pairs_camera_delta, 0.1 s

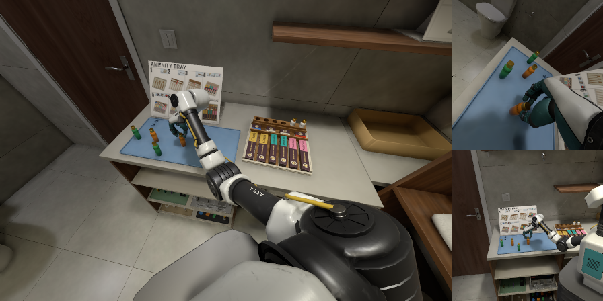R -214 -76 716, -2 66 75, -95 -25 19, 19, tips 15 31 125, 23 66 125, 5 63 123, -10 40 66, -22 39 59. Base. Head -32 47. Camera 579, 2 -65 -76

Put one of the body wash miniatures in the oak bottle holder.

position x=+0 y=+0 z=+0 grip=-7 thumb thumb_x=+1 thumb_y=+3 thumb_z=+0 index index_x=-1 index_y=-4 index_z=+0 middle middle_x=-1 middle_y=-4 middle_z=-1 ring ring_x=+0 ring_y=+0 ring_z=+0 little little_x=+0 little_y=+0 little_z=+0 | base forward=+0 left=+0 turn_left=+0.0
